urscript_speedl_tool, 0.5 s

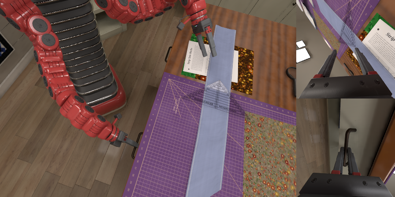R 6 799 125, 72 65 -23, 62 -76 -20, 11. L 302 539 474, 44 62 -65, -17 77 62, 60. Camera 848, 6 90 42, 100 -7 0

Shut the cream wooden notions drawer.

speedl(in_tool([0.001, 0.000, -0.002, 0.00, 0.00, -0.01]), a=5) # right
rq_move(173) # right
speedl(in_tool([-0.001, 0.001, 0.000, 0.00, 0.00, 0.00]), a=5) # left
rq_move(64) # left
